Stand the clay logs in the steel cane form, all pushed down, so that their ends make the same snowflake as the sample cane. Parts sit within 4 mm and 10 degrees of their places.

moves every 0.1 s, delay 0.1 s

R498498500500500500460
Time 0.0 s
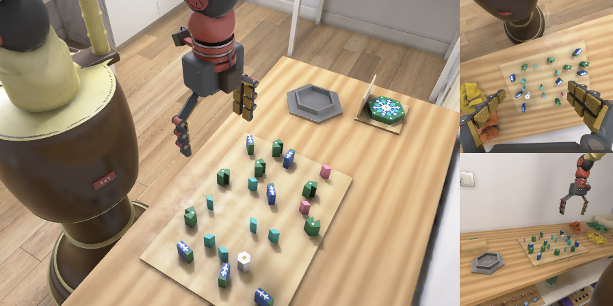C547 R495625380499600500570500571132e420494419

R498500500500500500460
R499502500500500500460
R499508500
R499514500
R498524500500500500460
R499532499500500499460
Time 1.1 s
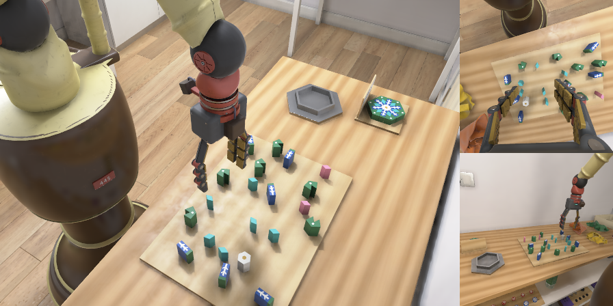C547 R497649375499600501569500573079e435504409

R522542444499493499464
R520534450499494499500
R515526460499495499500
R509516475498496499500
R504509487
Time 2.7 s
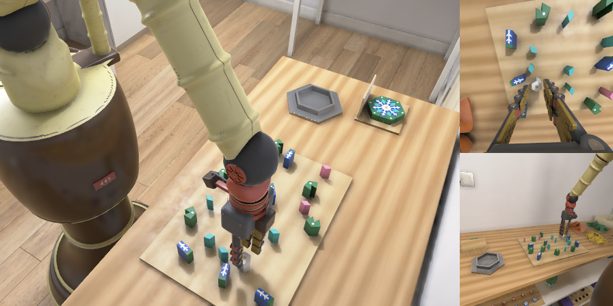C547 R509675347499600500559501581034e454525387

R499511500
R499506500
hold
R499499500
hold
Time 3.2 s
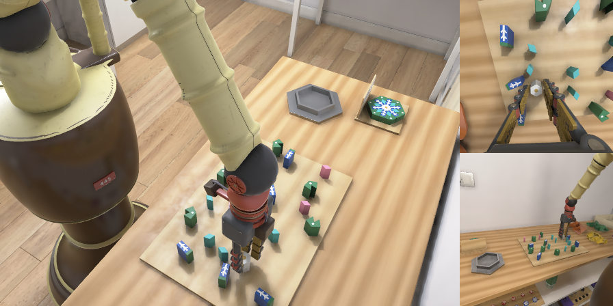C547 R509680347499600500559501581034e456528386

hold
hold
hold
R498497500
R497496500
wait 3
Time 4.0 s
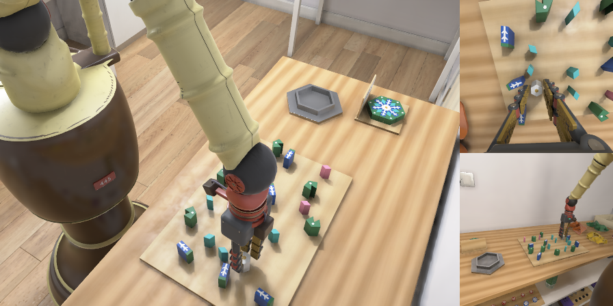C547 R509680347499600500559501581034e456528386

R499498500500500500466
hold
R499498500
hold
hold
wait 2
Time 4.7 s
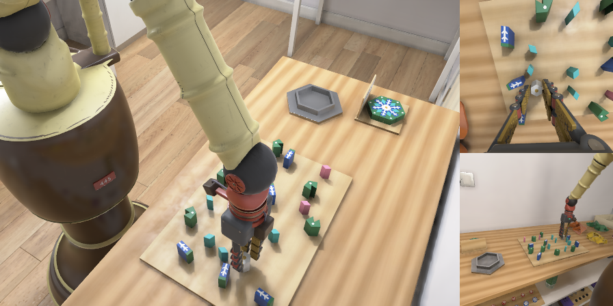C547 R509680347499600500559501581026e456528386

hold
hold
hold
hold
hold
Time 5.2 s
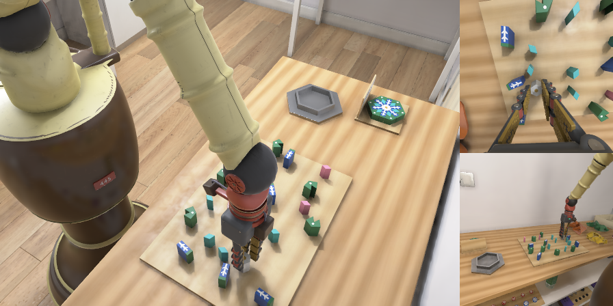C547 R509680347499600500559501581024e456528386

R499492501
R500485503
R503474510500498499500
R506468521501495500500
R513465537501491500500
R519470550501488500500
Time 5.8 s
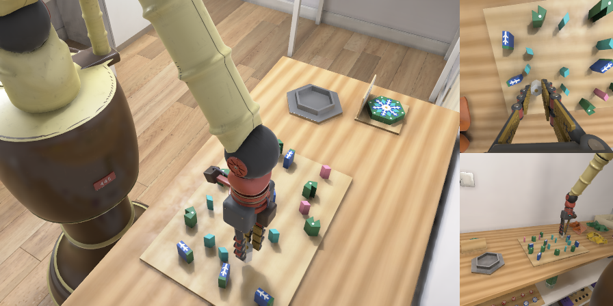C547 R511671351500600500557500582024e453522391

R523481560500485500500
R525490563500484500500
R525496565501484500500
R525498565502484500500
R525498565501484500500
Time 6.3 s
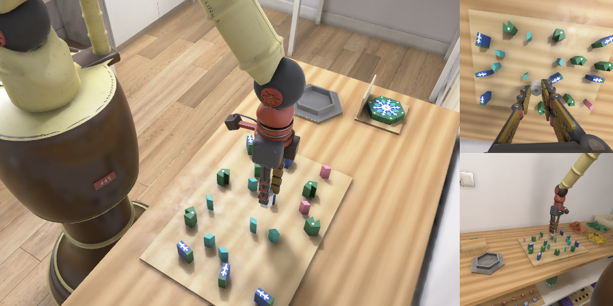C547 R523663379499600499535501594024e456517407

R525498566501484500500
R526498566501484499500
R526498566501484499500
R526498565501484499500
R525499565501484500500
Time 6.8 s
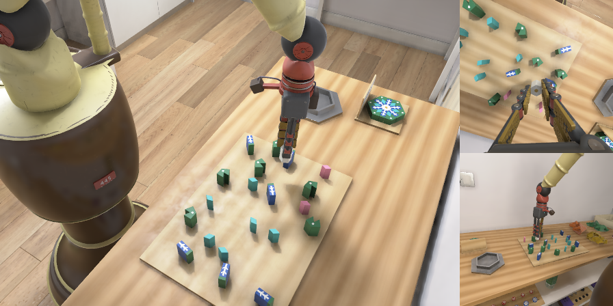C547 R536663412499600499508501600024e462518423

R525499565501484500500
R525499566501484500500
R526498566501484499500
R526498565501484499500
R525499565501484499500
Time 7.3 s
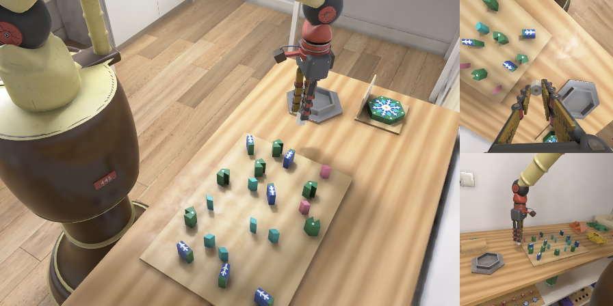C547 R550663445499600499480501598024e470524439

R525499564501484499500
R523503561501485499500
R521508555501487499500
R515513541501490500500
R510515528501493499500
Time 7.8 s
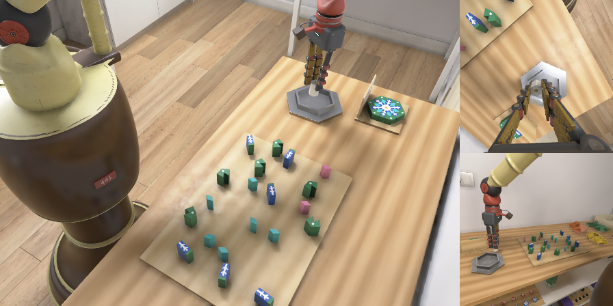C547 R562664475499600499456501590024e478535455

R504513513501496499500
R501509505
R499504500
hold
hold
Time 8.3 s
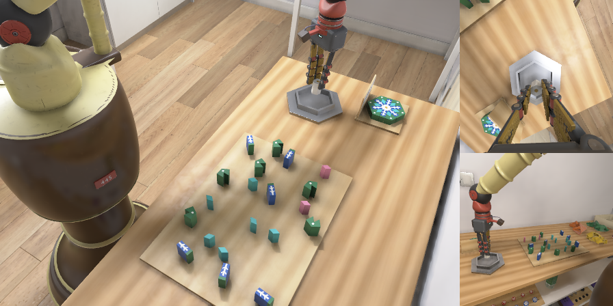C547 R566671483500600500449500586024e481541459

hold
R499500498
R499502497
R499505497499501500500
R499506499
R498508500
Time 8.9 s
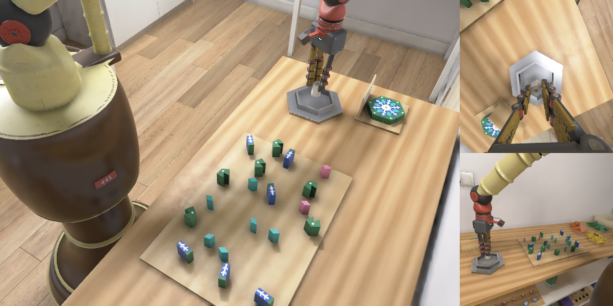C547 R566672482500600499450500587024e482542459

R498509500
R498509500
R499507500
R499505500
R498503500
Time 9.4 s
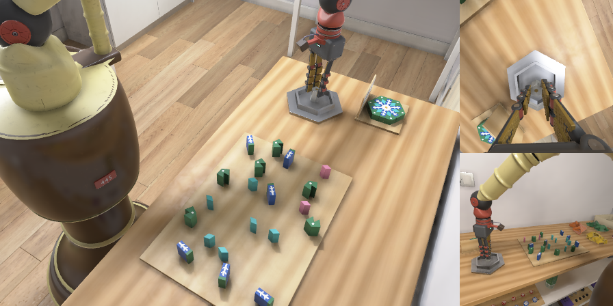C547 R566677482499600499450501587024e483545460

hold
hold
hold
R499498500500500500510
hold
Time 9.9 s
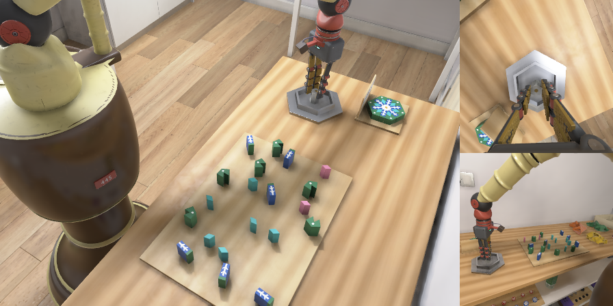C547 R566679482500600499450501587024e484546460

hold
hold
hold
hold
hold
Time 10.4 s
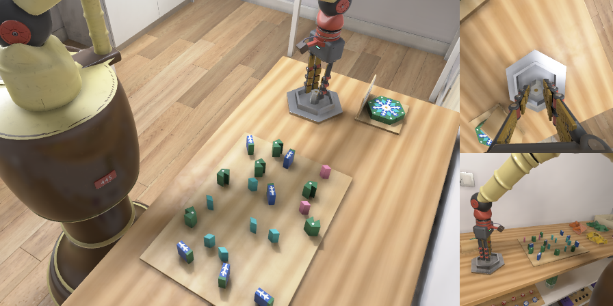C547 R566679482499600499450501587033e484546460

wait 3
R498492499
R497485497500499500500
R494477490500498499500
R490473481500497500500
R484475467500495500500
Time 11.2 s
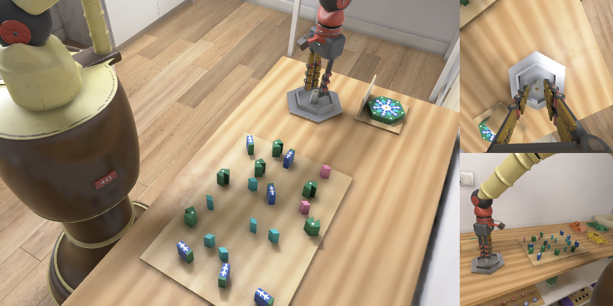C547 R565676482500600499449501586035e482542459

R478482455500493500500
R473491444500492500500
R472495440500491501500
R471499438500491501500
R471499439499491501500
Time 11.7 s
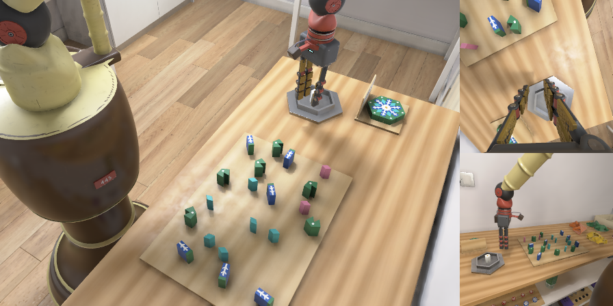C547 R554667458500600500439500579035e474529446

R470499438499491500500
R470498438499491500500
R470498438499491501500
R471498438499491501500
R471499438499490501500
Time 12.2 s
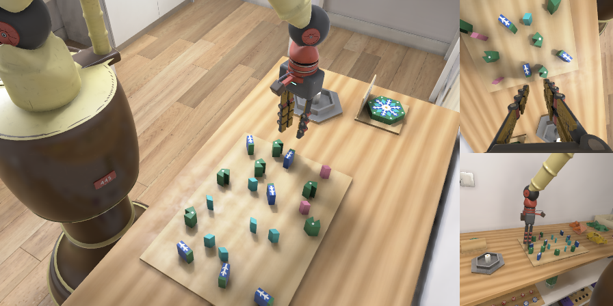C547 R540667427500600500427500569035e466522430

R470499438499490500500
R471498438499491500500
R470498438499491501500
R471498438499491501500
R471499438499491500500
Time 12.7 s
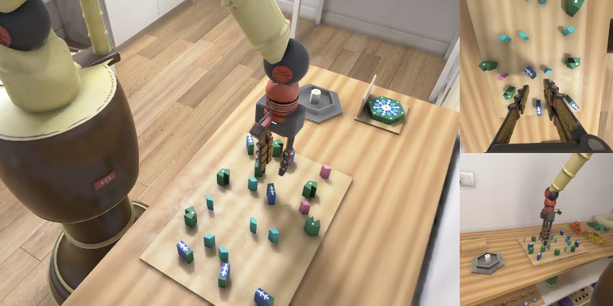C547 R525667396500600501417500556035e459518414

R471498438499491500500
R471498437499490500500
R471498437499490501500
R471499438499491501500
R472501440498491500500
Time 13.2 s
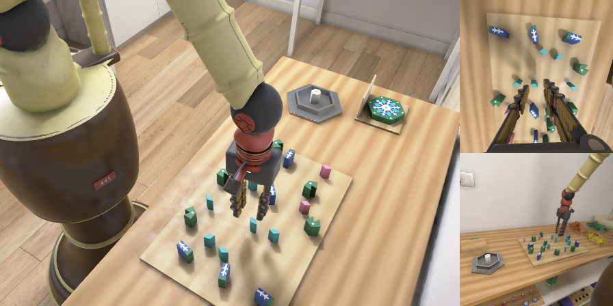C547 R511668365500600502409499541035e451518399

R474505443498492500500
R478509453499493501500
R484511464499495501500
R490511479499497500500
R495507490
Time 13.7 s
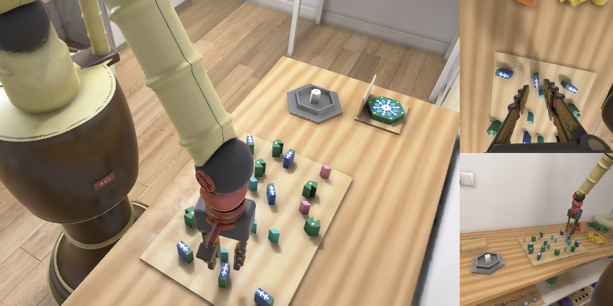C547 R499671340499600502404499529035e447522385

R498503497
hold
hold
hold
R499501501500499500500
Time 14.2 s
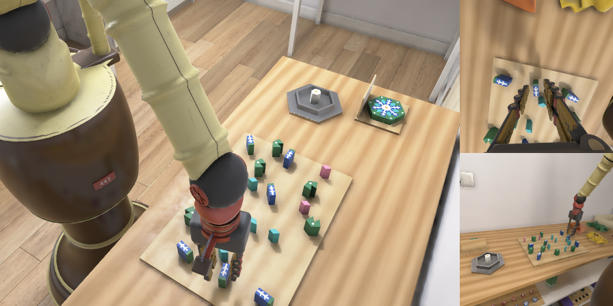C547 R498674337500600501404500528035e447524383

R499503502
R499508502
R499510500
R499510500
R499508500
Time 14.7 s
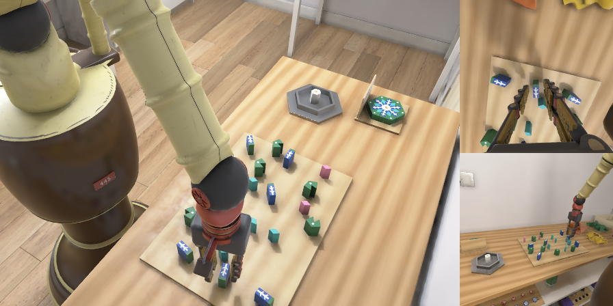C547 R498676338499600501404499527035e449526382

hold
hold
hold
hold
hold
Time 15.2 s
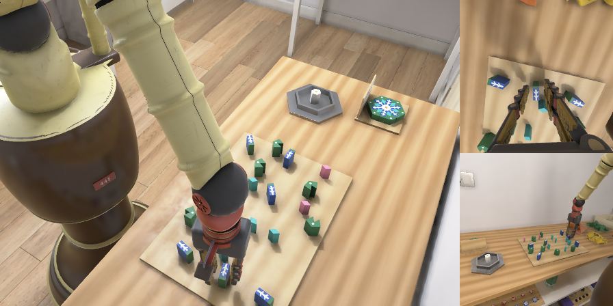C547 R498680338500600501404499527035e450527381

R499499500501500500466
hold
hold
hold
hold
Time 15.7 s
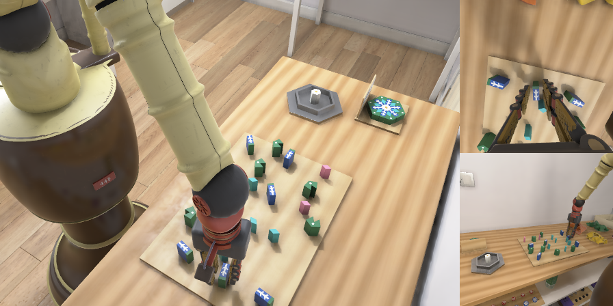C547 R498680338499600502404499527026e450528381

hold
hold
hold
hold
hold
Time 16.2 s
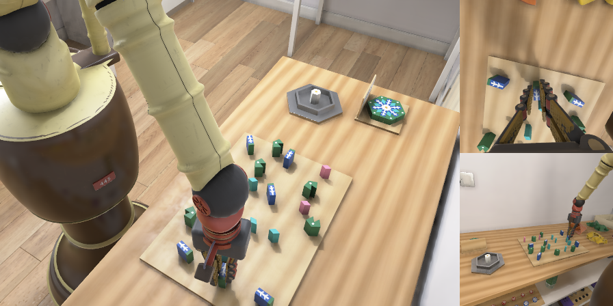C547 R498680338499600501404499527014e450528381

hold
hold
R499492500
R499485500
R499474500
R499468503
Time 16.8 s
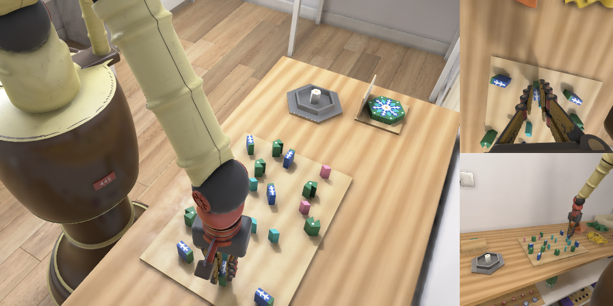C547 R499676338500600501404499527014e449526382

R503466510500501500500
R507471520
R514481534500502500500
R520489547500502500500
R524496557501503500500
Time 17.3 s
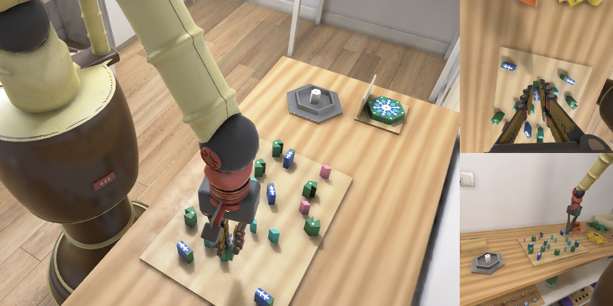C547 R503663347500600500404500529014e445517390

R527497561501503500500
R527499563501503500500
R527499563501503499500
R527498564501503499500
R527498564501503499500
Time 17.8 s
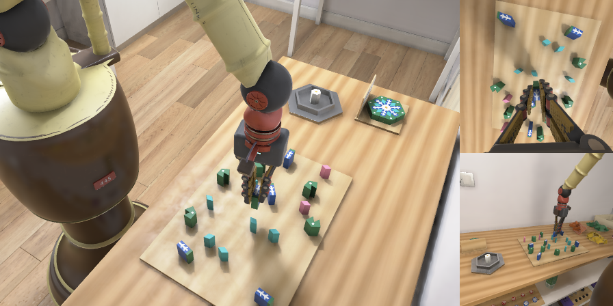C547 R516663375499600500406499533014e452516405

R528498564501503499500
R528498563502503499500
R528498563502503500500
R527498563501504500500
R527499564501504499500
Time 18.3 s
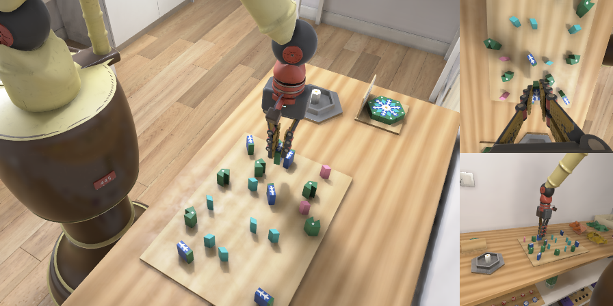C547 R531663410499600500408499539014e459517421

R528498564501503499500
R527498563501503499500
R527497563501503499500
R527498563501503499500
R528498563501503500500
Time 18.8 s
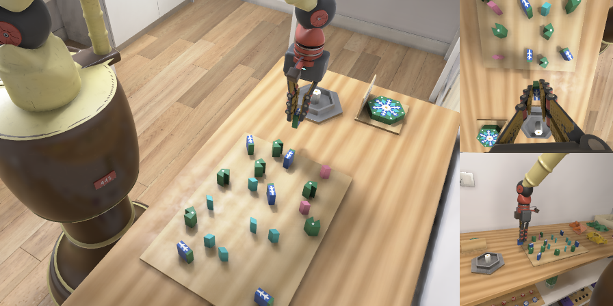C547 R546663442499600499410500544014e467522436

R527499562501503500500
R525501558502503499500
R520504548
R515506536501502499500
R509505521
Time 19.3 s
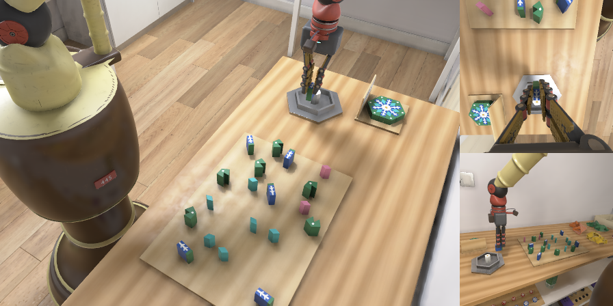C547 R558665470499600500412499548014e475531451

R503504510
hold
hold
R499498500
hold
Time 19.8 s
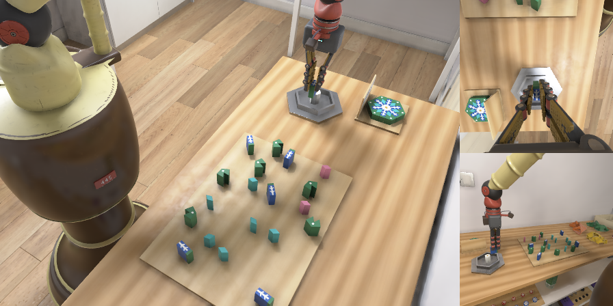C547 R560666474500600500413500549014e477534454

hold
R499501499501501501500
R499503499501501502500
R499505499501501502500
R500504500
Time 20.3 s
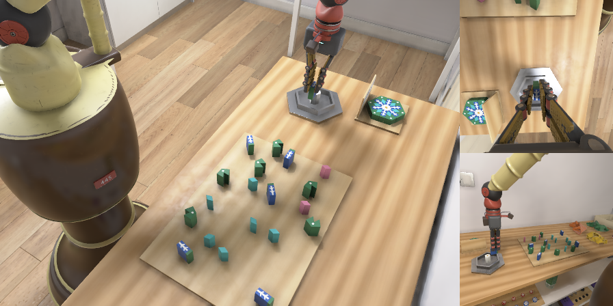C547 R561668474497600501413497550014e478536453

R499506500
R499507500
R499508501
R499507502
R499507501
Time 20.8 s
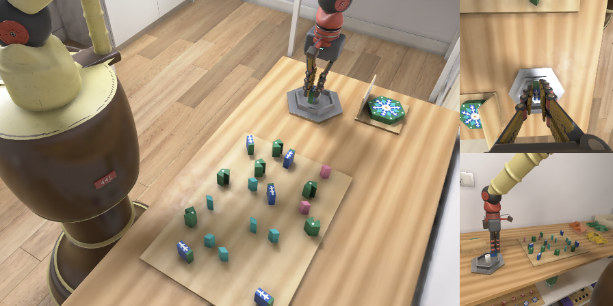C547 R561672474497600501414497550014e480539454

R499507500
R499507500
R498507500
R498506500
R498505500
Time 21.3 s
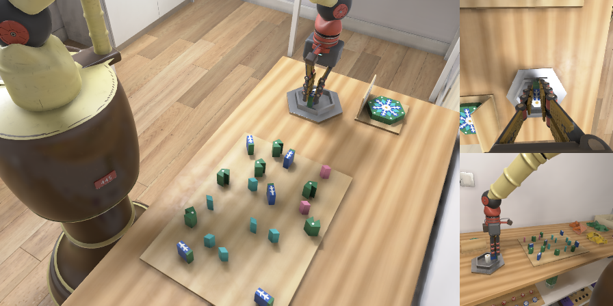C547 R561677474497600501414497550014e482541454

R499503500
R499502500
hold
hold
hold
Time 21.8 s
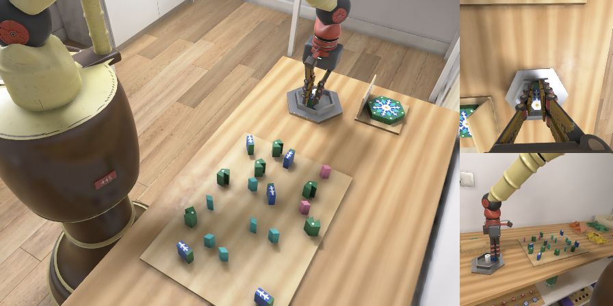C547 R561679474497600501414497550014e482543454

R498498499500500500510
hold
hold
hold
hold
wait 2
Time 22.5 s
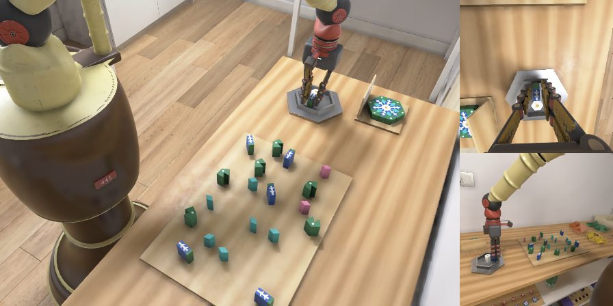C547 R561679474497600501414497550024e482543454

hold
R498492500
R497485499500499500500
R491476493500497500500
R484473485500494500500
R473476474500489499500
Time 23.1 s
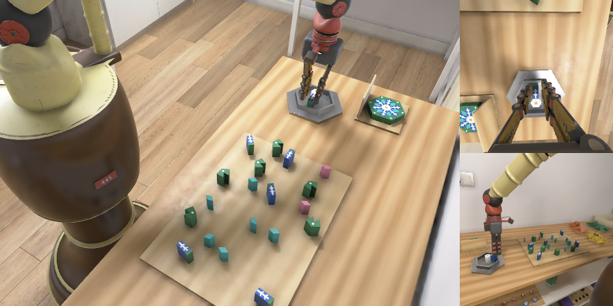C547 R559673472497600501412497548024e480539453

R463482465500485499500
R455490458500483499500
R452495455500481500500
R451499453499480500500
R451500453499480500500
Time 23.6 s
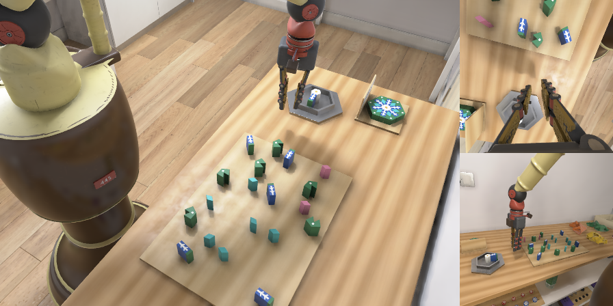C547 R539667453499600502402498522024e468524444

R452502455499481500500
R455505457499482500500
R463510465499485500500
R472512474499488500500
R483511485499493500500
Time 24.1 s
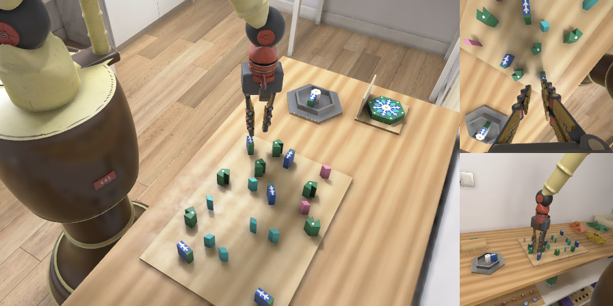C547 R518671433500600501400500492024e456516433

R491508493499497500500
hold
R498500499
R499498499
hold
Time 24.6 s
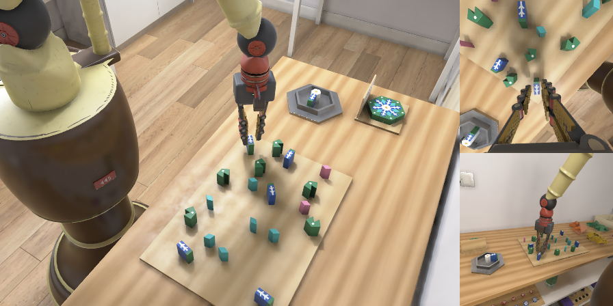C547 R515674430500600501401500487024e456517431

hold
R499500499
R498503498500499500500
R498508498
R498511499
R498510500
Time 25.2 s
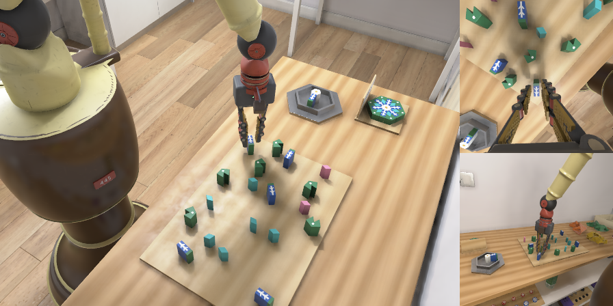C547 R515676429499600501401500486024e458518431

R499507500
R499503500
hold
hold
hold
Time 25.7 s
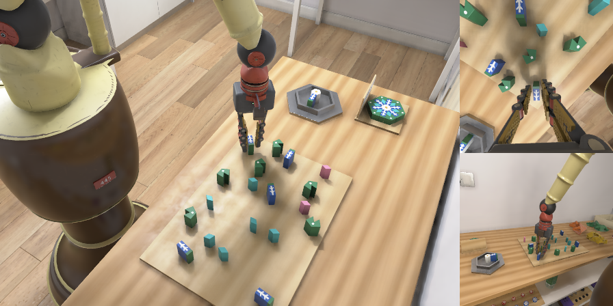C547 R515680429499600501401499486024e460520431

R499498500500500500476
hold
hold
hold
hold
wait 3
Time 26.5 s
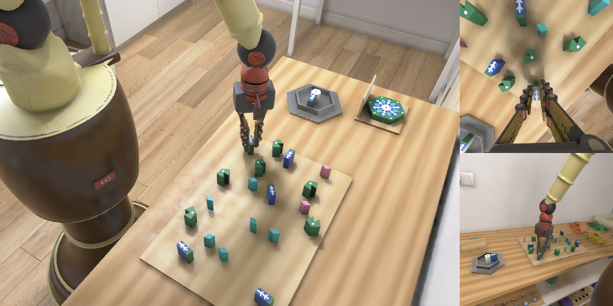C547 R515680429499600501401499486014e460520431

hold
hold
hold
hold
R499492500500501500500
R500485502500503500500
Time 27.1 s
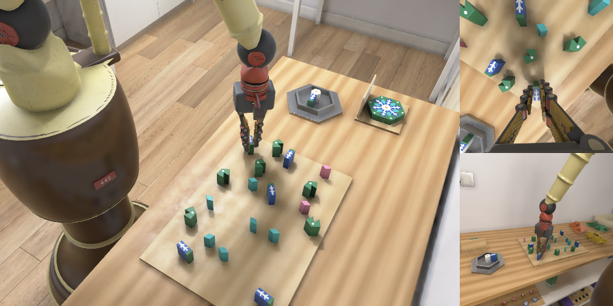C547 R515679429499600501401499486013e460520431

R506474509500508500500
R512468518500516500500
R523466532500528500500
R530471543500538500500
R537481551500545500500
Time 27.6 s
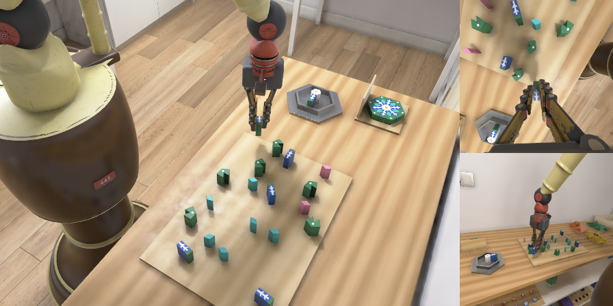C547 R522667438500600500401500516013e456515435

R539490554501549500500
R541495556501551500500
R540497555501551499500
R539499554501549499500
R537501551501547499500
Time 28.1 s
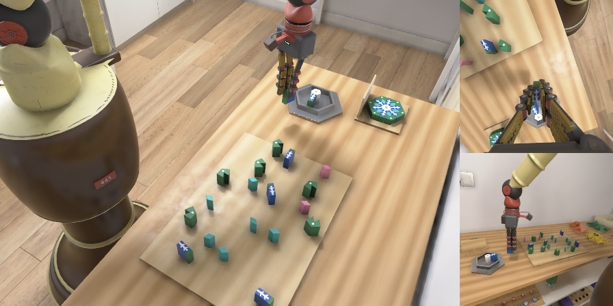C547 R543663465499600499447500585013e465522448

R530503543501540499500
R522506532501530499500
R513506519501518498500
R506504508501509499500
R501501502501503499500
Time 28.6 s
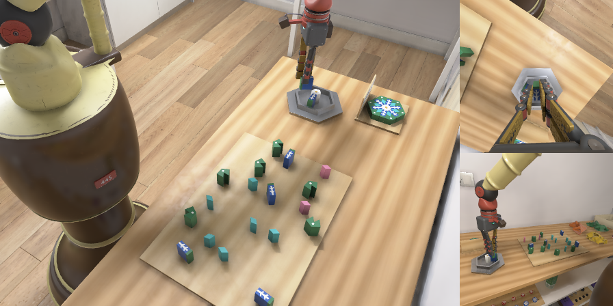C547 R555666482499600499496501600013e474533458

R499499500
hold
hold
R499501500500501500500
R499503499
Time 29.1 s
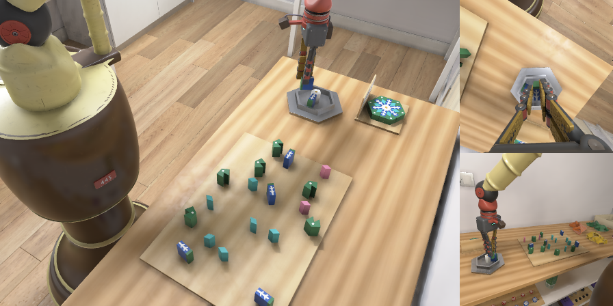C547 R556667483499600500499500600013e475533458

R499505499
R498505499
R498506499
R499507500
R500508500
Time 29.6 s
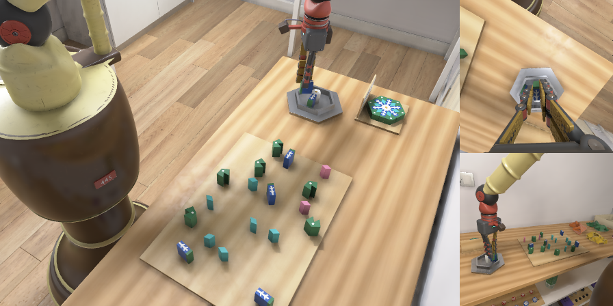C547 R556670482499600500500500600013e476535459

R500508500
R499508499
R499506499
R498507500
R498506500
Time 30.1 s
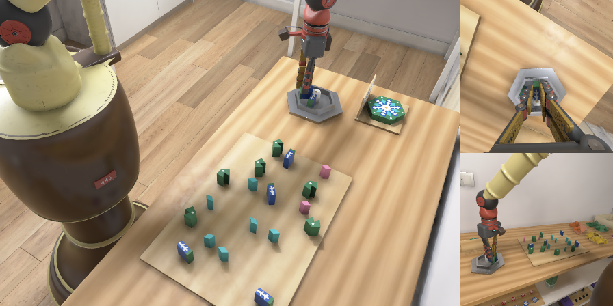C547 R556675482499600500500500600013e478538459

R498507500
R499505500
R499504500
R499501500
hold
